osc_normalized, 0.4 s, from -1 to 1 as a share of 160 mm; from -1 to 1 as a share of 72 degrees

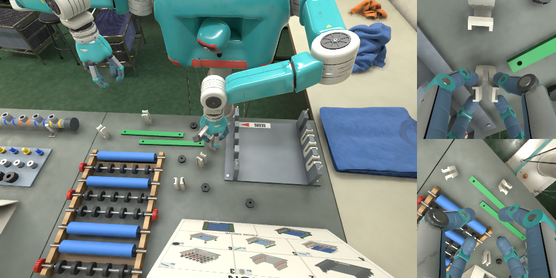R 359 -309 1016, 0 0 -100, 0 100 0, 41, tips 0 -27 123, 27 0 123, 0 27 123, -27 0 123. L 417 6 818, 0 -1 -100, 30 -95 1, 29, tips 0 20 125, 22 0 124, 0 -22 124, -22 0 124. Base. Camera 823 50 1417, -56 -8 -83, -11 99 -3

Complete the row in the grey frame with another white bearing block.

[0.000, 0.000, 0.000, 0.000, 0.000, 0.000, 0.35, 0.000, 0.000, 0.000, 0.000, 0.000, 0.000, 0.000, 0.000, 0.000, 0.000, 0.000, 0.000, 0.005, -0.001, 0.049, 0.000, 0.000, 0.000, 0.80, 0.000, -0.002, -0.011, -0.010, 0.000, -0.011, 0.000, 0.018, -0.015, 0.012, 0.000, -0.014, 0.000, 0.000, 0.000]
